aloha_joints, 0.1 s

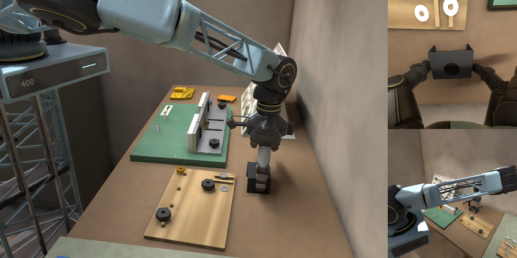R joints 24 78 65 95 -79 64 -41, 733 208 47, 0 0 -100, -30 95 1, 84, tips 0 -55 176, 30 124 157, 0 52 178, -30 122 160. Torso joints 586. Base. Camera 943 -490 518, -47 77 -44, 86 52 -1
[0.411, 1.355, 1.133, 1.661, -1.370, 1.120, -0.721, 0.55, 0.000, -0.055, 0.176, 0.030, 0.124, 0.157, 0.000, 0.052, 0.178, -0.030, 0.122, 0.160, 0.586, 0.000, 0.000, 0.000]

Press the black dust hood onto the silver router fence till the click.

[0.411, 1.355, 1.133, 1.661, -1.370, 1.120, -0.721, 0.50, 0.000, -0.052, 0.176, 0.030, 0.124, 0.157, 0.000, 0.047, 0.178, -0.030, 0.124, 0.157, 0.586, 0.000, 0.000, 0.000]
